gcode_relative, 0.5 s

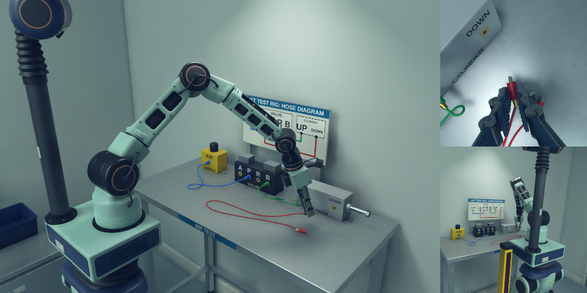R 592 -292 69, 28 -20 -94, -57 -82 1, 12. Base. Camera -440 -867 738, 67 65 -35, 69 -72 -2

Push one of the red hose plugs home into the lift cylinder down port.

G91 G1 X16.6 Y-24.4 Z-4.1 A0.1 B0.0 C31.1 S0.0
